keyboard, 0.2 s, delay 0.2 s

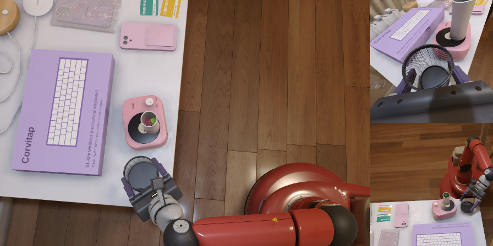R -106 939 105, -46 58 67, 83 2 56, 80. Camera 996, 1 97 24, 100 -1 0

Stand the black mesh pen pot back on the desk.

> f1 l1 x6
